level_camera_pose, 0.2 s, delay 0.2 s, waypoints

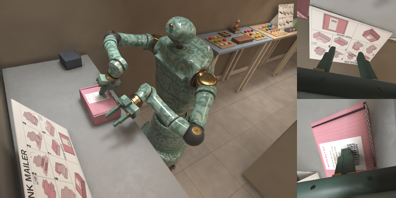R -166 689 776, -43 90 4, 79 35 49, 0. L -79 644 552, -71 31 -64, 67 1 -74, 50. Base. Camera 1636, 9 67 74, 99 -13 0
R458672444457590504579535549000 L480661388429531436567501426050 B500500500

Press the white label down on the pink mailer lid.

R458672444458591504580535550000
